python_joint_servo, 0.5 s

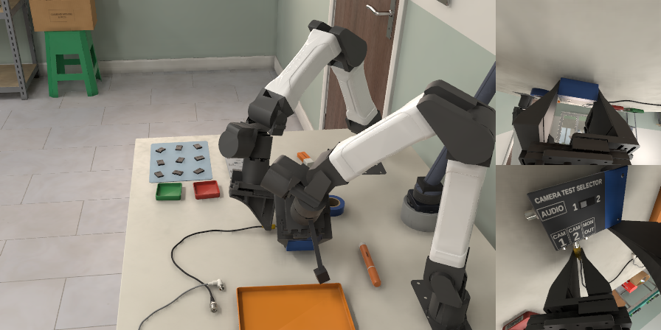R joints 39 29 96 34 78 43, 358 29 18, 14 39 -91, 0 92 40, 10. L joints 29 1 132 25 56 -54, 296 93 15, 0 -63 -77, 100 0 -1, 60. Camera 473 1007 742, -6 -86 -50, -100 6 1
right.servo_j([0.686, 0.502, 1.668, 0.598, 1.355, 0.757])
right.gripper.move(0.010)
left.servo_j([0.513, 0.024, 2.309, 0.431, 0.984, -0.936])
left.gripper.move(0.060)

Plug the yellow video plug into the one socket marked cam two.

right.servo_j([0.711, 0.540, 1.585, 0.709, 1.405, 0.762])
right.gripper.move(0.000)
left.gripper.move(0.050)
